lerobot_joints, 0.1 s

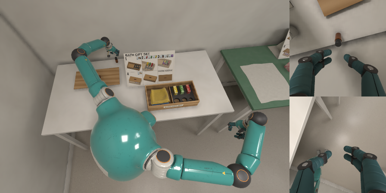R joints 80 74 -60 76 -87 94 -70, 529 -412 176, 1 1 -100, 0 -100 -1, 30, tips 0 -24 145, 12 23 147, -12 23 147. L joints 51 108 -71 76 -71 43 107, 398 736 122, 34 24 -91, -56 83 1, 30, tips 0 24 145, 12 -23 146, -12 -23 147. Torso joints 476. Base. Camera -65 -248 1101, 32 39 -86, 75 -66 -2
{"right_j1.pos": 80.0, "right_j2.pos": 73.9, "right_j3.pos": -60.4, "right_j4.pos": 75.9, "right_j5.pos": -87.3, "right_j6.pos": 93.7, "right_j7.pos": -69.9, "right_grip.pos": 24, "right_thumb_x.pos": 0.0, "right_thumb_y.pos": -23.9, "right_thumb_z.pos": 145.3, "right_index_x.pos": 11.5, "right_index_y.pos": 23.0, "right_index_z.pos": 146.5, "right_middle_x.pos": -11.5, "right_middle_y.pos": 22.8, "right_middle_z.pos": 146.8, "left_j1.pos": 51.4, "left_j2.pos": 107.8, "left_j3.pos": -71.4, "left_j4.pos": 75.5, "left_j5.pos": -71.4, "left_j6.pos": 43.1, "left_j7.pos": 106.6, "left_grip.pos": 24, "left_thumb_x.pos": 0.0, "left_thumb_y.pos": 24.0, "left_thumb_z.pos": 145.4, "left_index_x.pos": 11.5, "left_index_y.pos": -23.2, "left_index_z.pos": 146.3, "left_middle_x.pos": -11.5, "left_middle_y.pos": -23.2, "left_middle_z.pos": 146.8, "t1.pos": 476.3, "forward.pos": 0.0, "left.pos": 0.0, "turn_left.pos": 0.0}

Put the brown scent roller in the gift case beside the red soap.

{"right_j1.pos": 80.0, "right_j2.pos": 73.9, "right_j3.pos": -60.4, "right_j4.pos": 75.9, "right_j5.pos": -87.3, "right_j6.pos": 93.7, "right_j7.pos": -69.9, "right_grip.pos": 24, "right_thumb_x.pos": 0.0, "right_thumb_y.pos": -24.1, "right_thumb_z.pos": 145.2, "right_index_x.pos": 11.5, "right_index_y.pos": 22.8, "right_index_z.pos": 146.5, "right_middle_x.pos": -11.5, "right_middle_y.pos": 22.7, "right_middle_z.pos": 146.9, "left_j1.pos": 50.7, "left_j2.pos": 106.4, "left_j3.pos": -71.8, "left_j4.pos": 74.3, "left_j5.pos": -71.2, "left_j6.pos": 42.0, "left_j7.pos": 106.1, "left_grip.pos": 33, "left_thumb_x.pos": 0.0, "left_thumb_y.pos": 29.9, "left_thumb_z.pos": 145.4, "left_index_x.pos": 11.5, "left_index_y.pos": -29.1, "left_index_z.pos": 146.3, "left_middle_x.pos": -11.5, "left_middle_y.pos": -29.1, "left_middle_z.pos": 146.8, "t1.pos": 476.3, "forward.pos": -0.1, "left.pos": 0.0, "turn_left.pos": 0.0}
